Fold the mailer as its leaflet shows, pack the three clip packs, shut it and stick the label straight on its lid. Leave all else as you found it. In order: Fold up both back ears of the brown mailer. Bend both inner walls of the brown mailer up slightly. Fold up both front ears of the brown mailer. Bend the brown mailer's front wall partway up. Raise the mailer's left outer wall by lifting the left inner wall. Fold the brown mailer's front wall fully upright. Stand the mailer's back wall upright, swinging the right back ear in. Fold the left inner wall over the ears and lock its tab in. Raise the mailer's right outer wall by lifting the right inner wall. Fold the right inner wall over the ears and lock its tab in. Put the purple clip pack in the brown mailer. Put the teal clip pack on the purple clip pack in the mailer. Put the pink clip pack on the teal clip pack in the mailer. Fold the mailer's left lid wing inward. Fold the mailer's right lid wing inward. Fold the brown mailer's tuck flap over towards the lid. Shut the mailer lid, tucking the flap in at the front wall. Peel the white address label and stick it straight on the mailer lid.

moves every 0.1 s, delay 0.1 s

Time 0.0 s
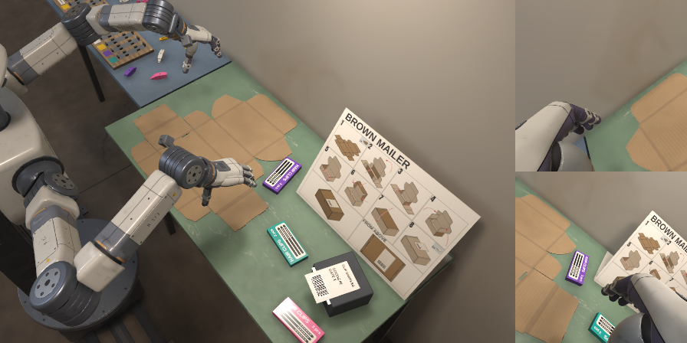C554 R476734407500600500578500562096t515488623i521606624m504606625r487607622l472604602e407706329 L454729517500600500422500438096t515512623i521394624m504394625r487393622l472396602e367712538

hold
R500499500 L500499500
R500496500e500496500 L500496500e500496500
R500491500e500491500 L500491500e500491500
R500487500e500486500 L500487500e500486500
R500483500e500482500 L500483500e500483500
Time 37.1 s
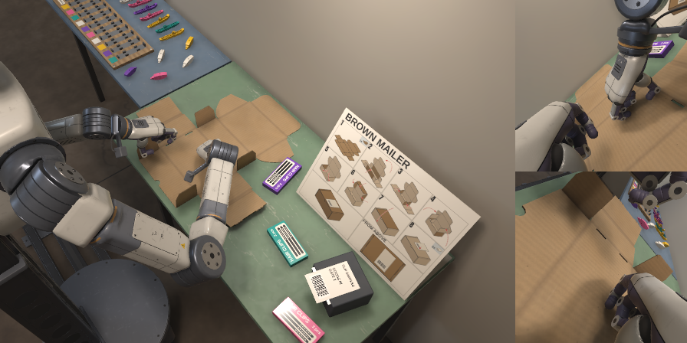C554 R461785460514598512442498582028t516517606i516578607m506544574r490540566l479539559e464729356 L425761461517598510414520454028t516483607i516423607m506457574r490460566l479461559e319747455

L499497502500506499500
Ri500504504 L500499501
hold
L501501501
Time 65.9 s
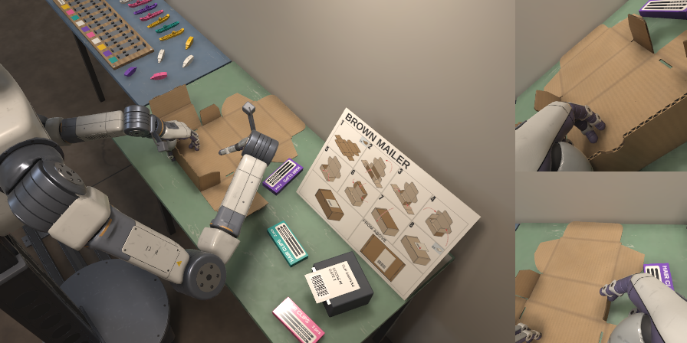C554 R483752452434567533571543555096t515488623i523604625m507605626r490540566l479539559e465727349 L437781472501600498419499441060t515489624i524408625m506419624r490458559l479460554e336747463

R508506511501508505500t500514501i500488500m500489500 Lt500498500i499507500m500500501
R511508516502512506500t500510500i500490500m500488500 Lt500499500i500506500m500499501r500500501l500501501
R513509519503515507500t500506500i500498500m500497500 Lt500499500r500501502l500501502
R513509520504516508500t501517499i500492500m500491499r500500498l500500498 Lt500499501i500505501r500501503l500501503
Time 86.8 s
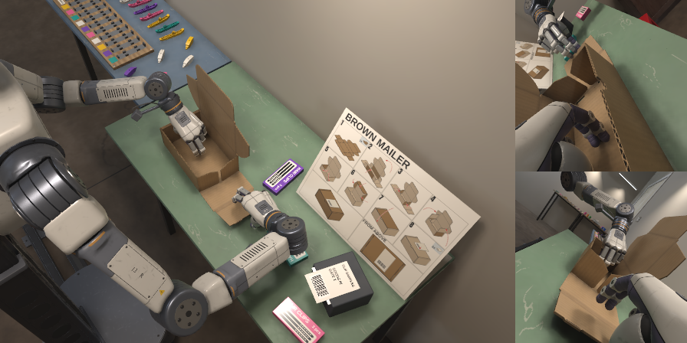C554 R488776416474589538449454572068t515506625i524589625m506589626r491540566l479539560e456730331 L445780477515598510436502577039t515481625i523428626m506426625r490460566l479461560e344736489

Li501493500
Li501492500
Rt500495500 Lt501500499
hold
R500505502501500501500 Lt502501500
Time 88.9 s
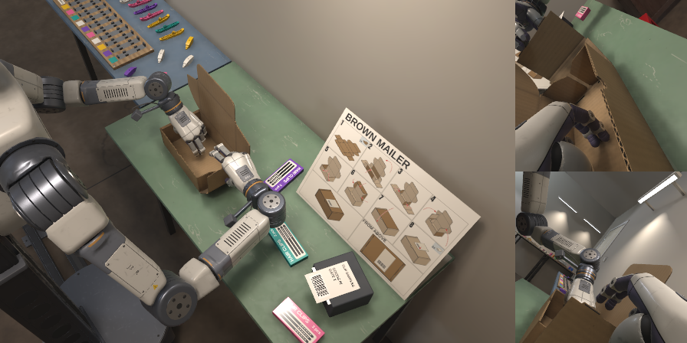C554 R470753439457566562462425554071t515503625i524589625m506589626r491540566l479539560e449737340 L445780477515598510436502577039t515480625i524427625m506426625r490460566l479461560e345736489

R484494529
R484498527 Lt502502500
R487502523t500502500 Li501487501
R491504517t500501500
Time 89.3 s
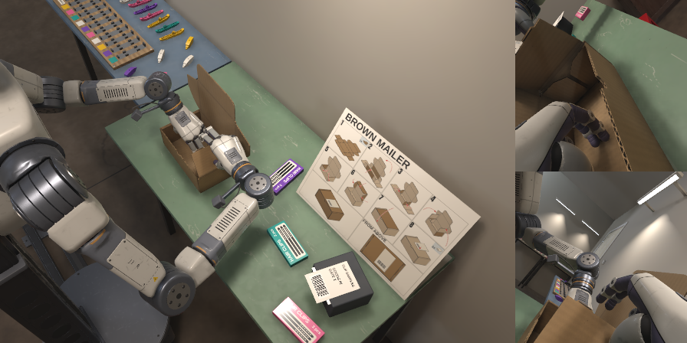C554 R462749451457565563463424553068t515506625i524589625m506589626r491540566l479539560e447740346 L445780477515598510436502577039t515480625i524427625m506426625r490460566l479461560e345736489

R496505510
Rt501501500 Li502486501
Rt501500500
Li502485501
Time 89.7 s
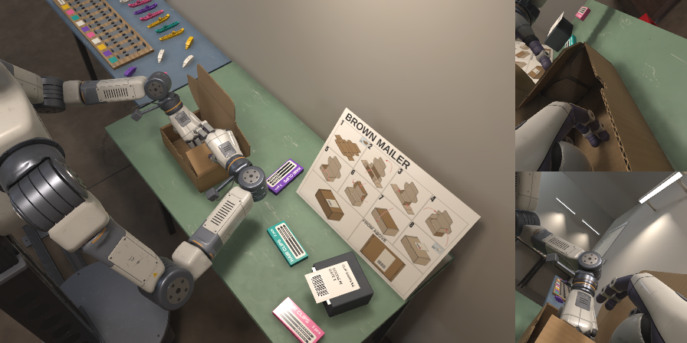C554 R459749455457565563463424553068t515506624i524589625m506589626r491540566l479539560e446740349 L445780477515598510436502577039t515480624i524427625m506426625r490460566l479461560e345736489

R503503501t500506500i500494500m500494500
R506501496t500512500i500488500m500488500e504497495 Li501485501
R510499489499500500500i500488500m500488500
R516497481498500499500t500510500i500488500m500488500 Lt501503500
R521496475497499498500t500503500i499498500m500497499 Li501485501
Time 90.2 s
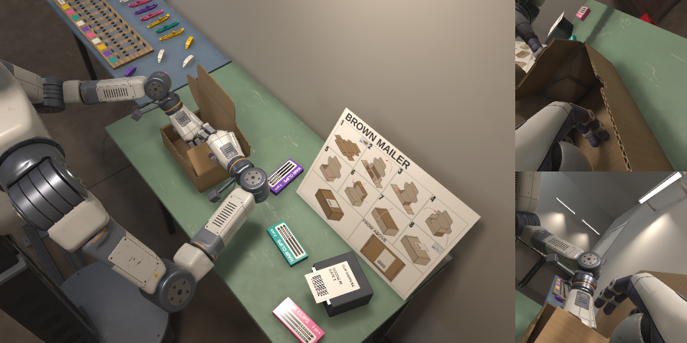C554 R461749453457565562463424554048t515515625i524579625m506579626r491540566l479539560e448739347 L445780478515598510436502577039t515480624i524426625m506426625r490460566l479461560e344736489

R525495469496499497500t501513498i499493499m500493498r499501498l500500498
R528496465494500497500t502525494i499488498m500488496r500500497l501500497
R530499460493500496500t503529491i499485496m500485495r500500497
R531501457492500495500t499492502i500502501m500503502r500500502l500500502 Lt501504501
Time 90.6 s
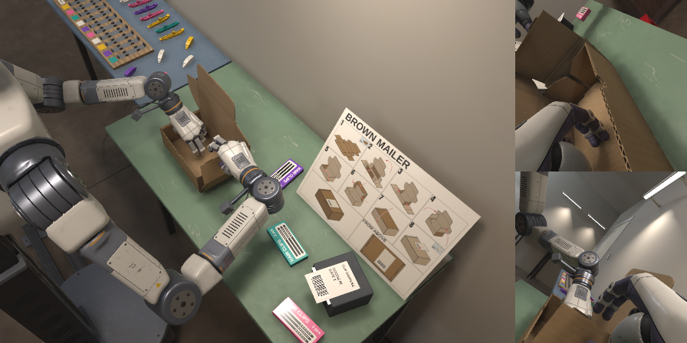C554 R469747441459570559459428557032t515524624i523572625m506572624r490540565l478539559e452735338 L445780478516598509436503577039t515480624i524426625m506426625r490460566l479461560e344736489

R532502456491500495500i501508502r500500502l500500502 Li501484501
R532504457491500495500t498480505
R529514462494500496500r500500501l500500501e509484481
R526525467496500497500
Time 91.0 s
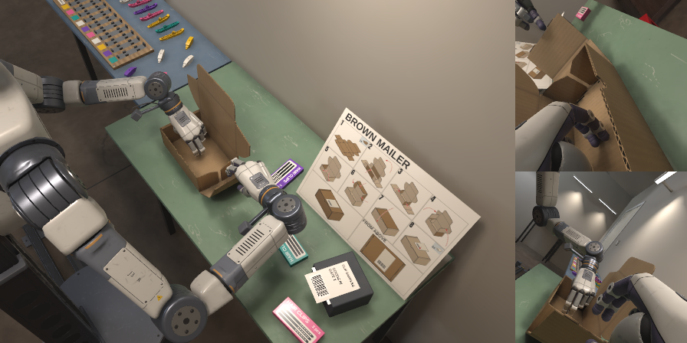C554 R484747420466580549454440566032t515524624i524571625m506571626r490540565l479539559e457727327 L445780477515598510436502577039t515480624i523426625m506426625r490460566l479461560e344736489

R515538481500499500500 Li502484501
R506544495503499503500 L500514500501499502500
R502539502503500503500 Lt502505501i502483501
R502529502502500502500
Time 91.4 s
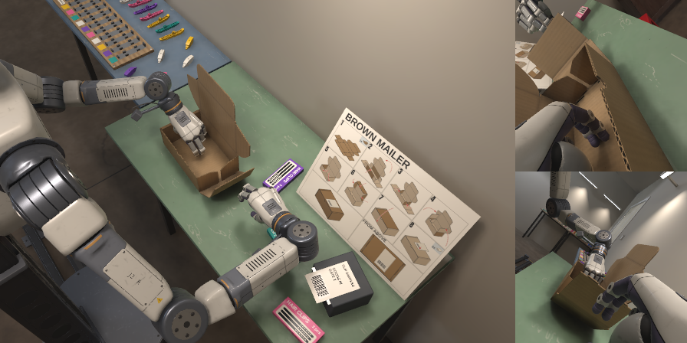C554 R490761410466581548453441566034t515522624i524571625m506572626r490540566l478539560e457727327 L445780477515598510436502577039t515480624i524426625m506426625r490460566l479461560e344736489

R502516501501500501500
hold
R502501501500500500500
hold
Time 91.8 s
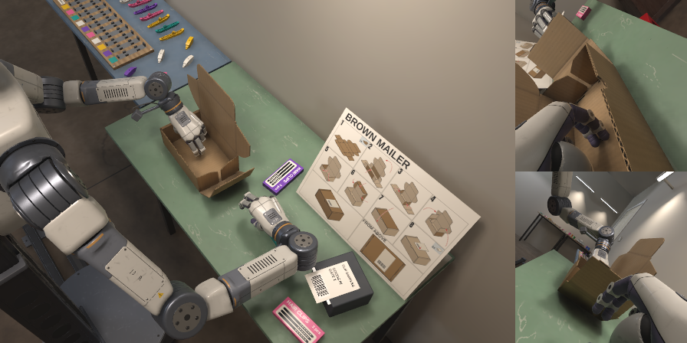C554 R491769410465579551455438564035t515522624i524571625m506572626r490540566l478539560e457729330 L445780477515598510436502577040t515481625i524425625m506426625r490460566l479461560e345736489

hold
R496504509503500503500 Li501489500
R491506516506500505500 L499515501t501501500i500493500
R487501522507500505500 Lt501494499i499503500m500502500l500500499
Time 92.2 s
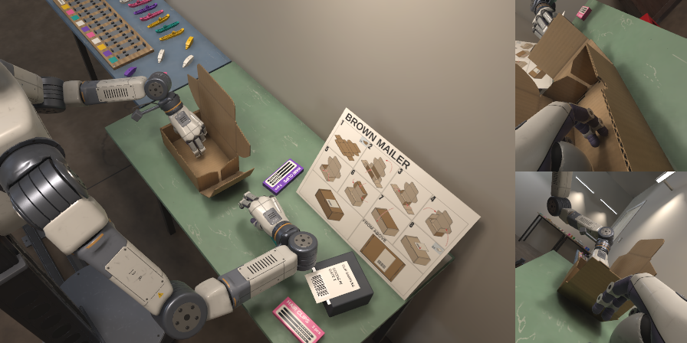C554 R490769411464577552455437563035t515522624i524571625m506572626r490540566l478539560e456730331 L445780477515598510436502577044t515481625i524418626m506426625r490460566l479461560e345736489

R486492523505500504500 Lt501487498i499510499m500505499r500500498l500500498
R487485522503500502500 Lt502478495i499515498m500509497r500500497l500500497
R489481521 Lt503473493i499518498m499510497
R489481521e498501498 Lt502486496i499515498m500505498r500500497l501499497
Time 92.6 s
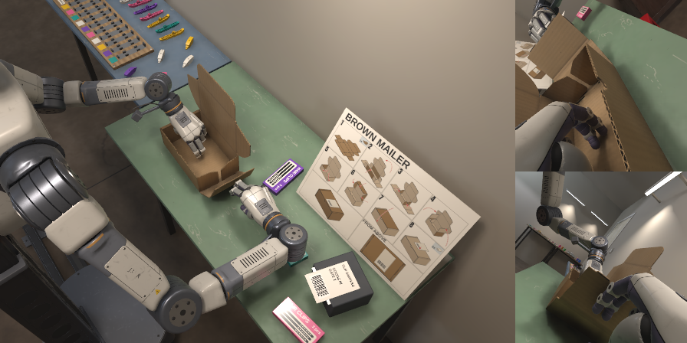C554 R483766420460571558459429558035t515522624i524571625m506572626r490540566l478539560e453734335 L446780477516598509436503577033t515472623i524419625m506431624r490460564l479461558e345736488

R487482522e499501499 Lt499518504i500506501m500491503r500500502l500500502
R485485523e497502503 L496514506i500506501l500500503
R484488525e496504507 Li500507501r500500502
R484493526e496505509 L496515505t499512502i500508501r500500502
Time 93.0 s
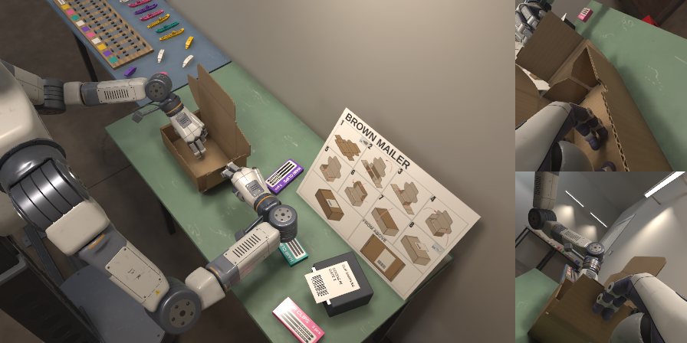C554 R478758428460571558459429558034t515522624i524571625m506572626r490540566l478539560e452734335 L446781476516598508436504577027t516468622i524421625m506431624r491460563l479461557e345736488

R485497527m501500499 Lt500512502i500510501
R485501527 Lt500512501i500510500
R486504524 Lt500511501i500510499
R492512516 L496517506t501509501i500511499
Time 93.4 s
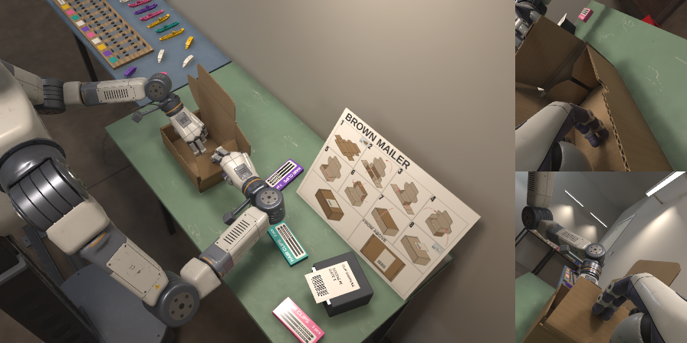C554 R471755438460571558459429558034t515522624i524571625m506572625r490540566l478539560e450737340 L446780476516598508436504577038t514477624i524422626m506425626r491460566l479461559e345736488

R497519508 L496516506t501508501
R501521502 Lt501508501i499512499
R502519500 Li499512498
R500516503 Li499512498
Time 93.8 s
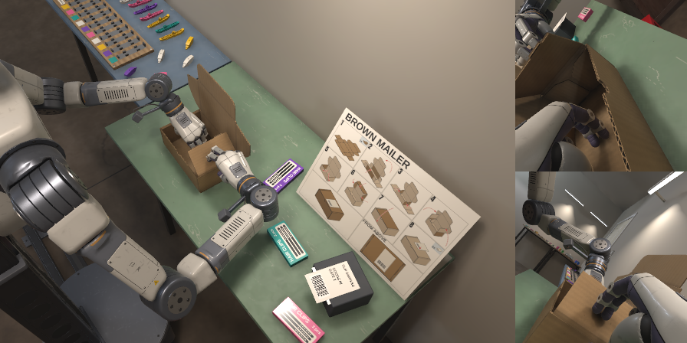C554 R467761443459570558459429557035t515522624i524572625m507572625r490540566l478539560e448739343 L446780476516598509436504576042t514481624i524423626m506425626r491460566l479461559e345736488

R497514507m499500501 Lt502506501i500511498
R496515509498500500500i499498500
R497516509496500499500 Lt503506501
R497513508492500495500 Li500501500
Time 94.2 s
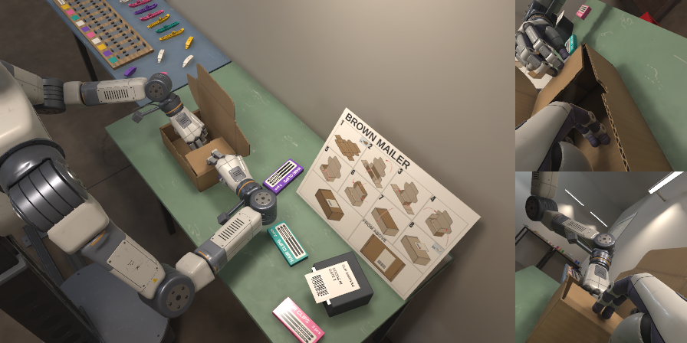C554 R466766445459570558459429557036t515522624i524572625m506574625r490540566l478539560e447740345 L446780476515598511436502576037t514481624i524433624m506425626r491460566l479461559e345736488

R497508507487500491500m500498500 Lt503506501i500499501
R498505506486502488500 Lt504505501i500497501
R498503506487503486500 Li500496501
R498502505489504484500i500498499m500498499 Li500495501
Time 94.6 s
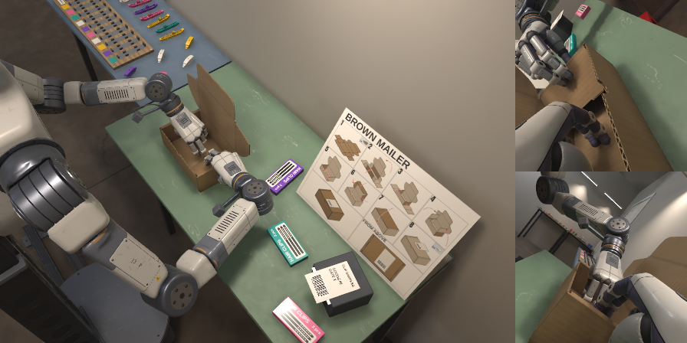C554 R465769446466580549453441566036t515522624i523573626m506573626r490540566l478539560e449738344 L446780476515598511436501576037t514481624i524433624m506425626r491460566l479461559e345736488

R499502505491504483500i500498499 Li500494501
R499504505493504483500m500498500e506494491 Lt505506501i500493502
R499506505494504483500 Lt505507501i500492502
R499507504495504483500 Li500492502
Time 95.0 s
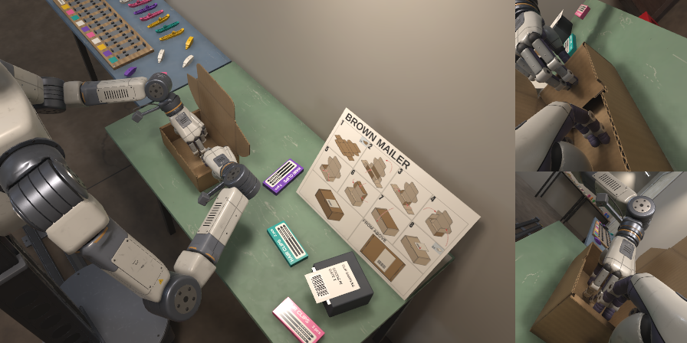C554 R464770448493593537445466576034t515522624i523572625m506571625r490540566l478539560e452736340 L445780477515598511436501577037t514480624i523431624m506425626r491460566l479461559e345736489

R499507503495503484500i501498500m501500500 Li500490502
R500506503496502486500 Lt506508501i500489502
R501505503497502490500m500501500 Li501488502
R501504502498501495500i500499501 Li501487502
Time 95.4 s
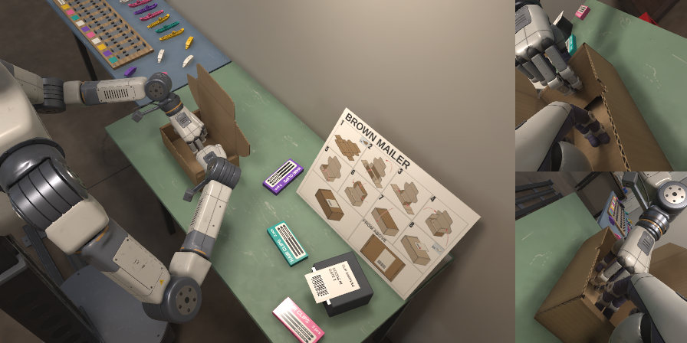C554 R464772448515594531443482580034t515522624i524571625m507570625r490540566l478539560e451735338 L445780477515598510436502577036t514480624i523431624m506425626r491460566l479461559e345736489

hold
Rm500501500 Li501486502
Lt507509501i501485502
Rt500505500i500498500m500495500 Li501484502
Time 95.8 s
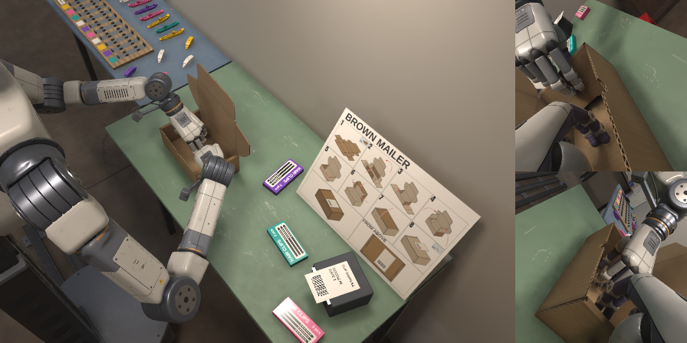C554 R464772448522593529443488581035t515522624i524571626m506572625r490540566l478539560e451736338 L445780477515598510436502577037t514479624i524430625m506425626r491460566l479461559e345736489

R503503501499500500500 Lt506509500i501483501
R504503500m500495500 L499515502t505509500
R504503499498500499500t501500500i500497500m500499500 Li501485501
R504503498497500499500t501510498i499492498m500495498r500500499l501500499
